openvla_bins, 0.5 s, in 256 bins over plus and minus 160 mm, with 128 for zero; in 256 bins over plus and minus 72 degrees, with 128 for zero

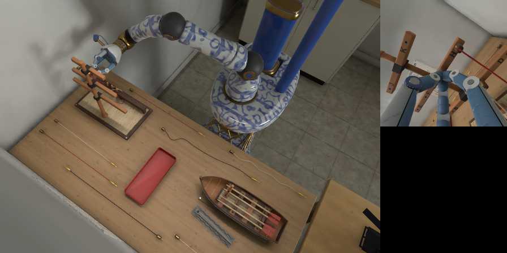R -401 -233 1110, -56 72 -42, -5 48 88, 0, tips 0 -7 147, 5 2 146, -5 2 146. Base. Camera 1152, 6 -47 -88

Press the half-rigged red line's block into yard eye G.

129 127 129 128 128 128 56 128 115 139 140 135 147 115 135 147 128 128 128
